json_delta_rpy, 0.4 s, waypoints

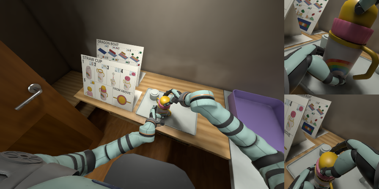R 459 -19 162, -6 53 -85, 99 11 0, 48, tips 13 12 104, 17 72 107, 2 73 106. L 459 -16 35, 56 -67 -49, -77 -64 0, 64, tips 14 -2 105, 18 -78 106, 4 -79 105. Base. Head 14 44. Camera 139 19 598, 60 17 -78, 23 -97 -3

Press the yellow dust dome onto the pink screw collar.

{"right": {"position": {"x": -0.7, "y": 0.8, "z": 1.1}, "rotation": {"roll": 0.1, "pitch": 0.0, "yaw": 0.0}, "grip": 0.40, "thumb": {"thumb_x": 3.3, "thumb_y": 36.4, "thumb_z": -11.9}, "index": {"index_x": -0.5, "index_y": -17.7, "index_z": -1.7}, "middle": {"middle_x": 1.5, "middle_y": -20.7, "middle_z": -4.2}}, "left": {"position": {"x": -0.8, "y": 0.6, "z": 1.0}, "rotation": {"roll": 0.0, "pitch": 0.1, "yaw": 0.0}, "grip": 0.61, "thumb": {"thumb_x": 0.8, "thumb_y": -35.2, "thumb_z": -5.0}, "index": {"index_x": -0.6, "index_y": 24.8, "index_z": -1.1}, "middle": {"middle_x": -0.4, "middle_y": 12.4, "middle_z": -1.0}}, "head": {"pan": -0.2, "tilt": 0.0}}
